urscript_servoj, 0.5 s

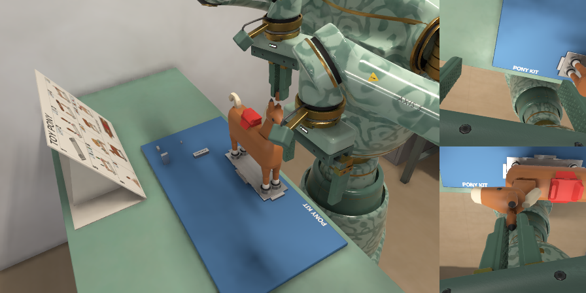R joints 117 -1 -79 90 -115 123 37, 381 79 309, -1 1 -100, 25 -97 -1, 11. L joints 101 54 -72 114 149 -136 -69, 445 254 253, 0 0 -100, -2 -100 0, 110. Torso joints 284. Base. Camera 740 539 657, -32 -70 -64, -87 48 -8
servoj([2.0431, -0.0216, -1.3873, 1.5706, -2.0050, 2.1530, 0.6420]) # right
rq_move(229) # right
servoj([1.7593, 0.9459, -1.2636, 1.9821, 2.6055, -2.3721, -1.2102]) # left
rq_move(0) # left
set_torso([0.284])
set_base([0.000, 0.000, 0.0000])

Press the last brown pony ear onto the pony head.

servoj([2.0077, -0.0196, -1.4070, 1.5994, -2.0264, 2.1250, 0.6809]) # right
rq_move(255) # right
servoj([1.7591, 0.9451, -1.2637, 1.9811, 2.6052, -2.3723, -1.2105]) # left
set_base([0.000, 0.000, 0.0001])
